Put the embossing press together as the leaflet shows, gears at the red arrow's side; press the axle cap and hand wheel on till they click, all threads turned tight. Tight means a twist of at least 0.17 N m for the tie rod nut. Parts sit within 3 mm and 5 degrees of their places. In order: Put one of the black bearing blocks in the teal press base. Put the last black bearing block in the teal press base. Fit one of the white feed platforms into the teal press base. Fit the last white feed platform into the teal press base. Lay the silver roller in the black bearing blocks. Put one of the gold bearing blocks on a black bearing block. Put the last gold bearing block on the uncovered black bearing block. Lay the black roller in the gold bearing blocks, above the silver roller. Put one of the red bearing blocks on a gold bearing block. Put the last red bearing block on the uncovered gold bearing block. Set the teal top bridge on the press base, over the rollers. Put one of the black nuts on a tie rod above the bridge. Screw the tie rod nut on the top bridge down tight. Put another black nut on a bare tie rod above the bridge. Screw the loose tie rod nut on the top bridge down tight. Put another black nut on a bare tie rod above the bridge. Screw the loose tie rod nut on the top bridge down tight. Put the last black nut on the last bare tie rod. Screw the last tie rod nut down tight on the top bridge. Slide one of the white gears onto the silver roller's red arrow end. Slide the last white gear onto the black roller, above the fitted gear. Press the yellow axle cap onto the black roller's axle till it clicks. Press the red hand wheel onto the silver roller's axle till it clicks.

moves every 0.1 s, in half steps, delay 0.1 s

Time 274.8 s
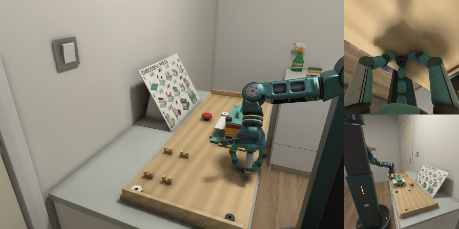C524 R560626411500600500524500597035t500474652i522513652m478513652e622545406

Rt500505500i496498500m504498500
Rt500505500i496498500m505497500
Rt500505500i496498500m505497500
Rt500505500i496498500m505497500
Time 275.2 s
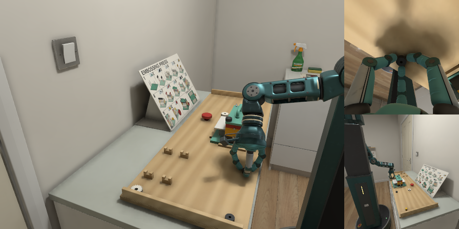C524 R560626411500600500524500597025t500480653i518511652m481511653e622545406

Rt500505500i496497500m505497500
Rt500502499i497498499m504498498
Rt500506496i492495495m509495495
Rt500510494i487492492m514492492
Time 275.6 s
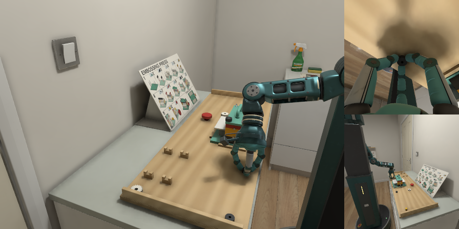C524 R560626411500600500524500597019t500483653i516509653m484509653e622545406

Rt500511495i486492492m514492492
hold
hold
R498484498
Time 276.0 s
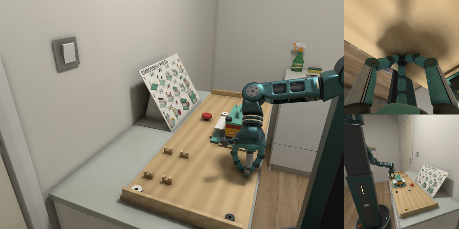C524 R560626411500600500524500597017t500484652i516509652m485509652e622545406

R494464497500498500500
R481448492500490500500
R467438487500484500500
R452430481500476500500
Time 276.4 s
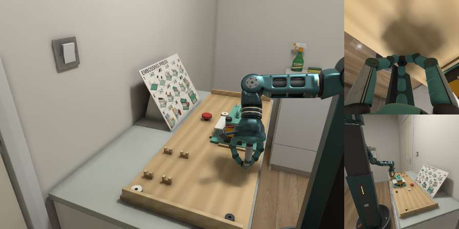C524 R557617410500600500519500598017t500484652i516509652m485509652e622545406

R442428476498470498500
R436428476498470498500
R436430476500470500500
R438428476500468500500
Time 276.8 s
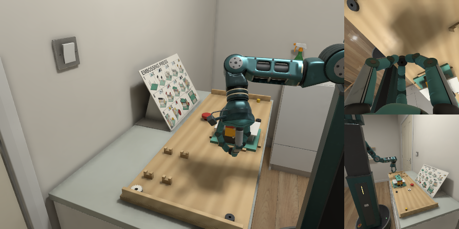C524 R544602405500600500497500600017t500484652i516509652m485509652e609539406

R440430476500470500500
R450440479500474500500
R461454484498480500500
R479476492498490500500
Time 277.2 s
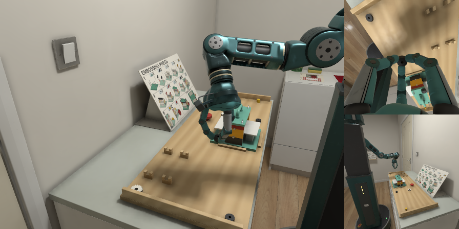C524 R531587399500600500474500597017t500484652i516509652m485509652e592526405

R494492497
hold
hold
hold
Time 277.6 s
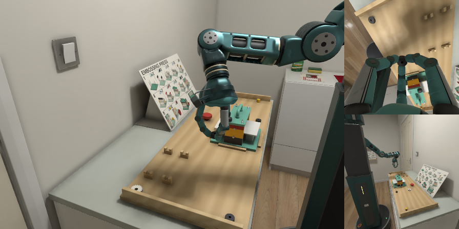C524 R530586399500600499473501596017t500484652i516509652m485509652e590525405

B495500500
B486500501
Rm513494493 B476500501
B467500501
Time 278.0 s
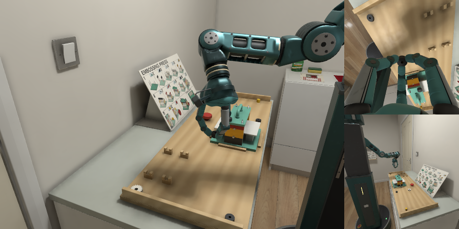C524 R532586403500600500473500596017t500484652i516509652m485509652e593525410

B459500502
B451500502
B444500503
B439500503
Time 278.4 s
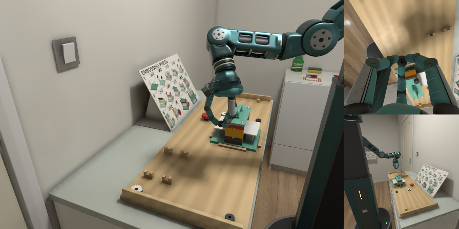C524 R541586422500600500473500596017t500484652i516509652m485509652e601525429

B436500503
B434500503
B433500503
Ri486491492m513494493 B433500503
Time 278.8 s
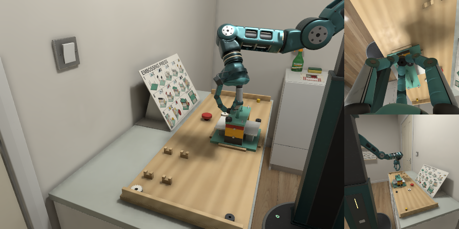C524 R551586445500600499472501596017t500484652i516509652m485509652e610525449

Ri486491492m513494493 B435500503
Ri486491492m513494493 B439500503
Ri486491492m513494493 B444500503
Ri487491492m513494493 B450500502
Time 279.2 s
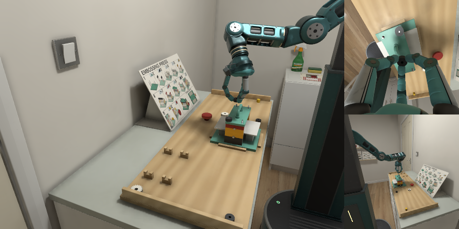C524 R564586472500600499471501596017t500484652i516509652m485509652e624525480

R498500496502500500500i487491492m513494494 B457500502
Ri487491492m513494493 B466500501
R498502496i487491493m513494494 B475500501
Ri487491493m513494494 B484500500
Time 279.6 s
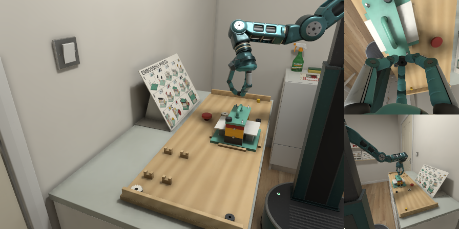C524 R570586486500600500471500596017t500484652i515509652m485509652e630525494

Ri487491493m513494494
Ri487491492m513494493
Ri487491492m513494493
Ri487491492m513494493
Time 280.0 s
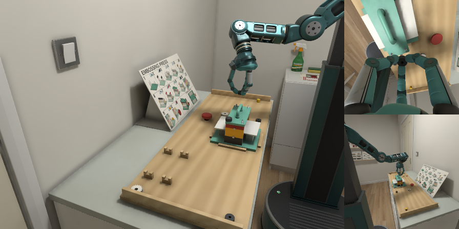C524 R570586487500600500471500596017t500484652i515509652m485509652e631525495

Ri487491493m513494494
Ri487491493m513494494
Ri487491493m513494494
Ri487491492m513494493
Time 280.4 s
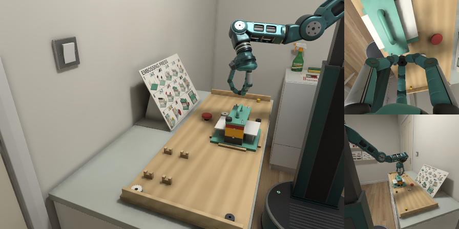C524 R571586488500600500471500596017t500484652i515509652m485509652e631525495

Ri487491492m513494493
R500500498i487491492m513494493
R500502500i487491493m513495494
R493512505i487491493m513495494
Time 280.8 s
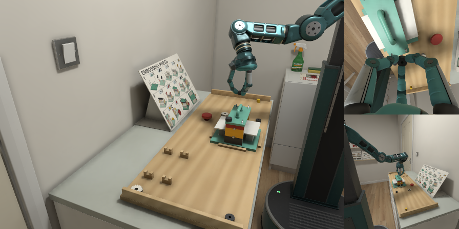C524 R570586487500600500471500596017t500484652i515509652m485509652e631525495

R487524511500502500500i487491493m513495494
R487532511i487491493m513495494
R491532507500502500500i487491493m513495494
R494520501i487491493m513495494
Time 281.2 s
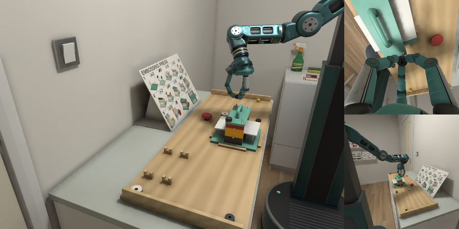C524 R568592489500600500472500596017t500484652i516509652m485509652e628522496

Ri487491493m513495494
Rt501510495i487491493m513495494
R502498500t501510495i487491493m513495494
Rt501510495i487491493m513495494
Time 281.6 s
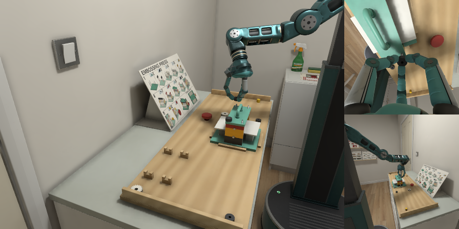C524 R568593489500600500472500596017t500484652i516509652m485509652e626520497

Ri487491493m513495494
R500502500i487491493m513495494
R500512500i487491493m513495494
R500520500i487491493m513495494
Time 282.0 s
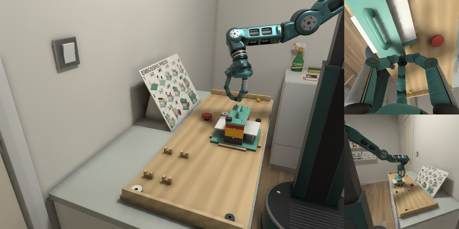C524 R568594489500600500472500596017t500484652i516509652m485509652e626520497

R502518500i487491493m513495494
R502514500i487491493m513495494
R500512500i487491493m513495494
R500512500t501510495i487491492m513495493
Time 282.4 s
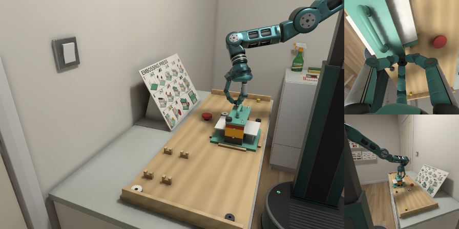C524 R568598489500600500472500596017t500484652i516509652m485509652e624518497

R500510500t501510495i486491492m513495493
R500508500i486491493m513495494
Rt501510495i487491493m513495494
Rt501510495i487491492m513495494
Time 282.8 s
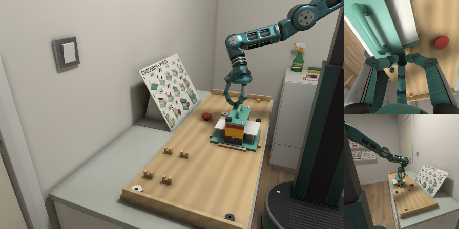C524 R568600489500600500472500596017t500484652i515509652m485509652e623516497

Ri487491493m513495494
Ri487491493m513495494
R500500500500504502500i487491493m513495494
R498500502500528502500t501510495i487491492m513495494
R498500502500556500500i487491493m513495494
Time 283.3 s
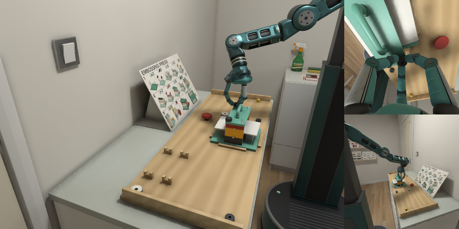C524 R568600489500600500476500597017t500484652i515509652m485509652e626520497

R500500500500572500500i487491493m513495494
R500500502500584500500i487491493m513495494
R500500502500590500500t501510495i487491492m513495494
R500500502500592500500t501510495i487491492m513495494
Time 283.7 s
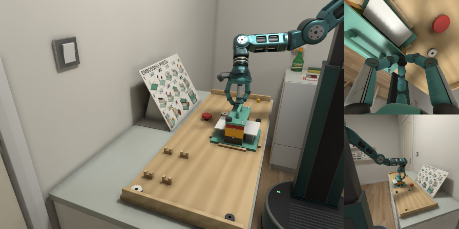C524 R568600489500600500533500594018t500484652i515509652m485509652e639533495

R502500500502592502500t501510495i487491492m513495494
R502500500502592502500i487491493m513495494
R502500500500592500500t501510495i487491493m513495494
R502500500500590500500t501510495i487491492m513495494
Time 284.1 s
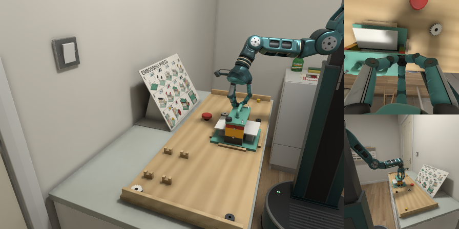C524 R568600489500600500586500551017t500484652i515509652m485509652e649540491

R502500500500572500500t501510495i487491492m513495494
R502500500500538502500t501510495i487491492m513495494
Ri487491493m513495494
Ri487491493m513495494
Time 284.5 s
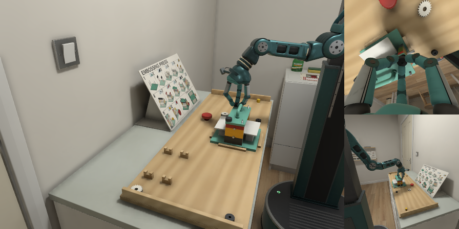C524 R568600489499600500599501511017t500484652i515509652m485509652e652541489

Ri487491493m513495494
Rt500506498i493495496m507497497
R502498500500500498500t500501500i499499500m501500500
R502492500t500499500i501500500m499500500
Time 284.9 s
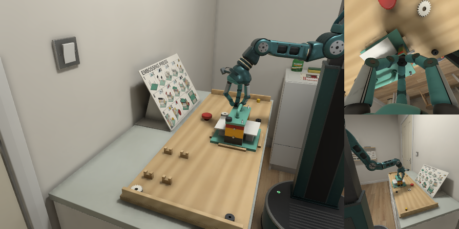C524 R568600489500600500599500511019t500483652i516509652m485509652e651541489

R500482502t500499500i501501500m499501500
R500478502t500499499i502501499m498501499
R500486502t500498499
Rt500497500i501501500m498501500
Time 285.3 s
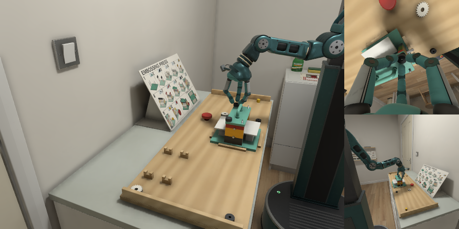C524 R568596490500600500599500511022t500482652i517510652m483510652e651541489

hold
Ri501500501
R500500500500480500500t500504501i497498501m503498501
R502500500500440500500m504498500
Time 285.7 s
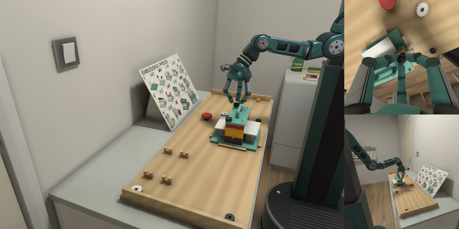C524 R568596490500600500599500517025t500480652i518510652m482510652e651541489

R502500500500408500500t500504500i496498500
R498498500500396500500t500504498i495497498m505497498
R498500500500394500500t500501500i498499500m501499500
R498500500498392500500
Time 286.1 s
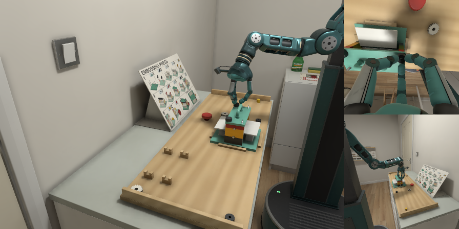C524 R568596490500600501569499573014t500485652i514508652m487508652e647538493

R498500502498392500500
R498498500500392500500
R500502500500408500500
R500510498498452500500
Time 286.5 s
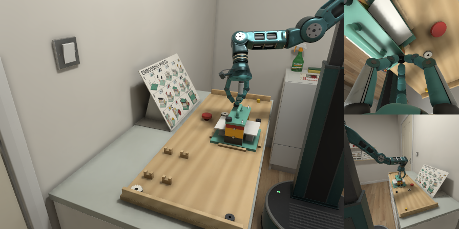C524 R567597490499600501495499600015t500484653i514508653m486508652e633527497

R502514500498502498500
R502512500500552500500
R502510500502588500500
R500510498500604500500
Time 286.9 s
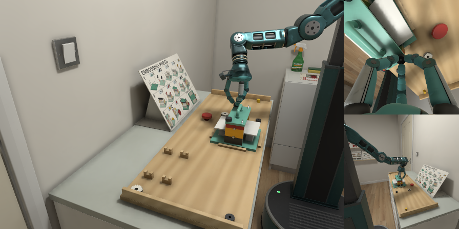C524 R568598490500600500518500598015t500484653i514508653m487508652e635529496

R500510498500608500500t500501499
R500508500500610500500m500500501
R500508500500610500500
R500508500502606502500
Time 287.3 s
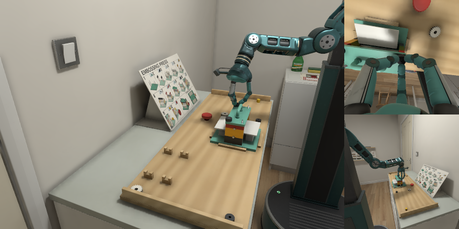C524 R568598490501600500583499555015t500484652i514508653m486508653e647538492

R500506500502598502500
R500500500502564502500t500500501
R498492500502520502500i500500499
R498492500500466502500
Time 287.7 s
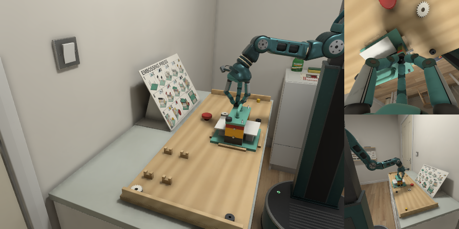C524 R568597490501600501599499513015t500484653i514508653m486508653e651541489

R500496500500422500500
R500498500500400500500
R498498502500394502500i500500501
R498498502498392502500
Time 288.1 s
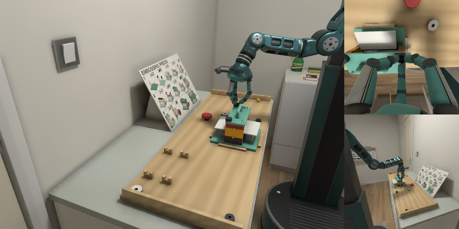C524 R568597490500600501569499573015t500484653i514508652m486508653e645537493

R498498500498392500500
R498500500500392500500
R498500502500396500500
R500504500498430500500
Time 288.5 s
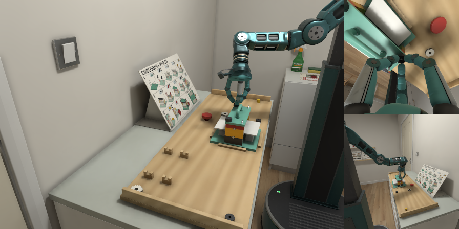C524 R568597490499600501504499600015t500484653i514508653m486508653e635529496

R500512498
R502514500500528498500
R502510500502574498500m500500499
R502510500502598500500
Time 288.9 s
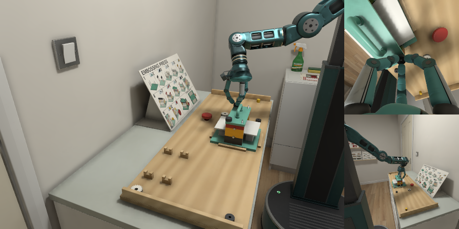C524 R568598490500600500499500600015t500484653i514508653m486508653e629523497

R500510500500606500500
R500508500500610500500
R502508500500612500500t500499500i500500499
R502508500502608502500m501499500
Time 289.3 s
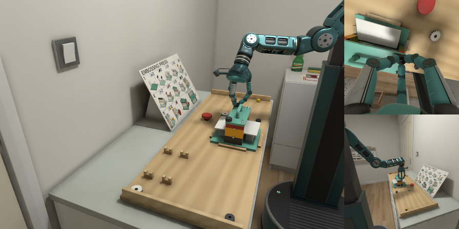C524 R568598490501600500577499563016t500484652i514508653m485508652e646538493

R502508498502604502500m501499501
R500502498500582502500
R500494498500542502500t500502499i497499499m502499499
R498490498502494502500t500506498i493496497m506497497
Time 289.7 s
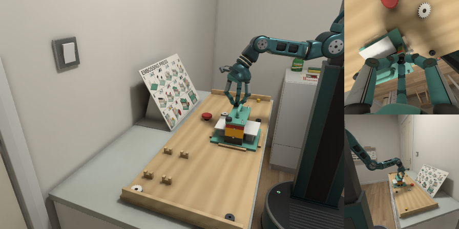C524 R568598490501600500599499512016t500483652i514508652m486508653e651541489

R498492500502444500500m506497496
R500496502500410500500t500499501i502501501m499501501
R500498502498396500500
R498500500498392502500
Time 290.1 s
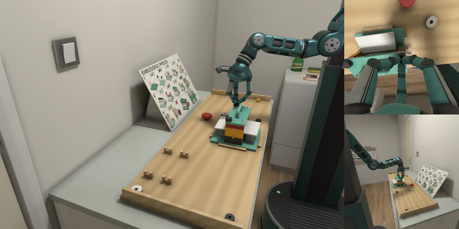C524 R568597490501600501576499565011t500486652i512507651m488507652e646538493

R498500500498392502500
R498500502500392500500
R498498500500392500500
R498500500498410500500
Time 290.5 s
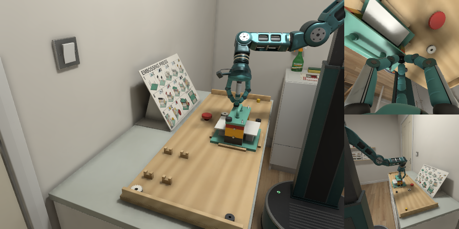C524 R568597490500600501514499599014t500485653i514508652m487508652e637531496

R500510500498452500500
R502514500500502498500
R502510500502552500500
R502510500502586500500
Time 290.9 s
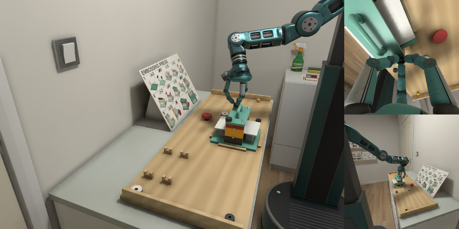C524 R567598490500600500500500600014t500484653i514508652m487507652e631525497

R502510498500602500500
R500510498500608500500
R500510498500612500500m498501502
R500510498500610502500
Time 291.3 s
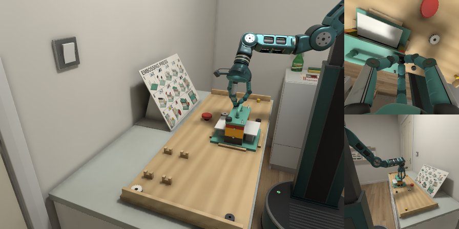C524 R568598490501600500571499571015t500484653i514508652m487508652e645537493

R500510498500606502500
R500508498502598502500
R498508498502562502500
R496508498500524502500m498501502
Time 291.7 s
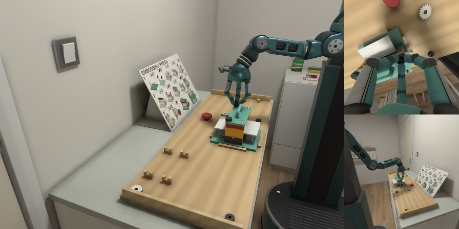C524 R568598490501600500599499514014t500484652i514508652m487508652e651541489

R498508498500506502500
Rm497501502
Rt500499500
hold
R498502498
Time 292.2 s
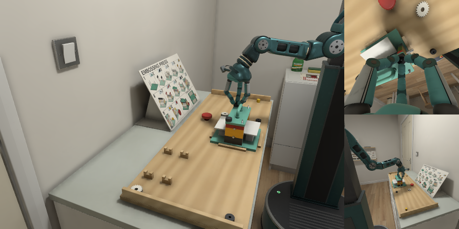C524 R568598490500600500599500511015t500484652i514508652m487508652e651541489

R498494498500496500500
R498492500500462500500
R500494500500422500500m500500499
R500498500500400502500m501499499
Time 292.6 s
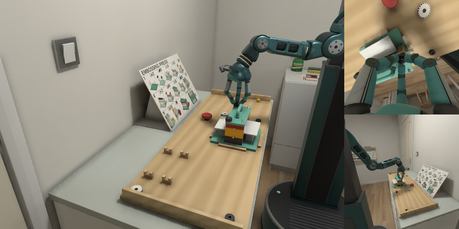C524 R568597490501600500595499531017t500484652i514508652m485509654e649540491

R500498502500394502500
R498498502500394500500
R498500502498392500500
R498500500498392500500
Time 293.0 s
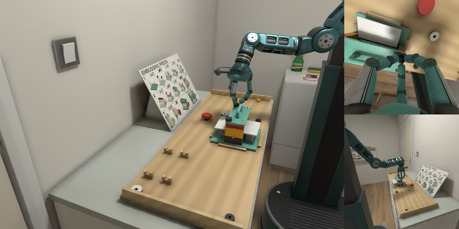C524 R568597490500600501543499590016t500484652i514508652m486508653e639532495

R498500500500396500500
R500506500498430500500
R500512500
R502512500500528500500
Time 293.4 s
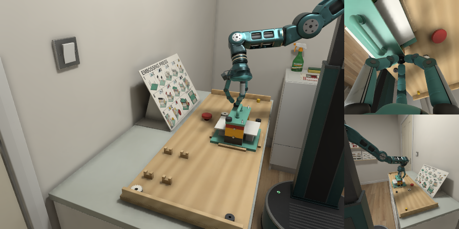C524 R567597490499600500484500599016t500484652i514508652m486508653e628522497

R502508500502574500500m501499499
R502506500502598498500t500501500
R500508500500606500500
R500508498500610500500
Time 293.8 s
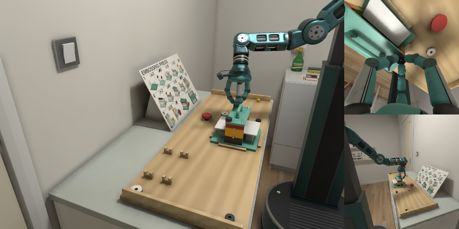C524 R568598490500600501536499593017t500483653i514508652m486508652e640533495

R502506500500610500500
R500506500500608502500t500502500i499499500
R500506498502604502500
R500502498502582502500m502499500
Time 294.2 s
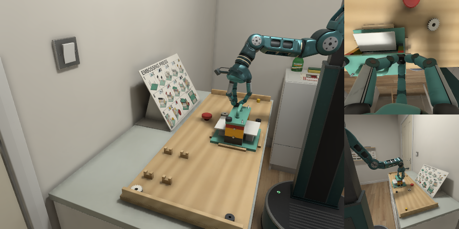C524 R568598490501600500588499547017t500483653i514508652m485508652e648539491

R498494498502542502500
R498490500500494502500
R500492500500442500500m502499500
R500496500500410500500m500500501
